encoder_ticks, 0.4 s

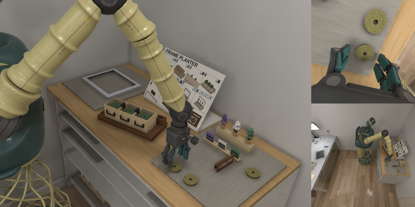R joints 140 2 -7 113 6 -27 56, 678 -292 57, -1 0 -100, -92 -38 1, 75. Torso joints 629. Base. Camera 260 -1173 915, 29 80 -53, 95 -32 4
3637,2071,1972,3331,2118,1736,2682,75,629,0,0,2048

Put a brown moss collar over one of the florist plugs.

3626,2076,1971,3332,2119,1751,2680,75,629,0,0,2048
